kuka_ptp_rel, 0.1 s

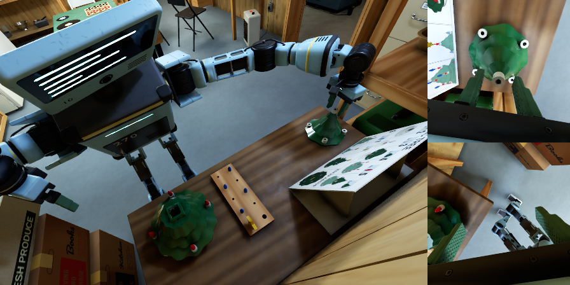R joints 156 60 -88 129 -55 104 -62, 333 -252 278, -1 -1 -100, -70 -71 1, 110. L joints 132 74 -93 53 88 -99 -119, 460 705 147, 0 0 -100, -99 13 0, 45. Torso joints 356. Base. Camera 746 67 727, -58 22 -78, 51 85 -13

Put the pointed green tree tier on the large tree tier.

L: PTP_REL {A1 -0.01, A2 -0.03, A3 -0.01, A4 -0.07, A5 0.01, A6 0.02, A7 -0.03}
